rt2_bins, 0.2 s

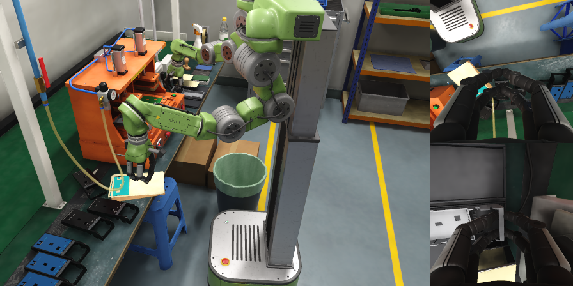R 481 -627 40, 19 -3 -98, 97 -17 19, 5, tips 18 -10 146, 18 10 147, -18 10 146, -18 -10 146. L 431 342 217, 0 0 -100, 34 94 0, 0, tips 18 8 146, 18 -5 146, -18 -6 146, -18 7 146. Base. Camera 162 1232 1010, 3 -81 -58, -100 -5 2

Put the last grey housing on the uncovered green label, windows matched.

0 128 128 128 128 128 128 255 128 140 121 128 113 117 128 112 117 128 144 117 128 128 128 128 128 128 255 128 128 128 128 128 128 128 128 128 128 128 128 128 128 128
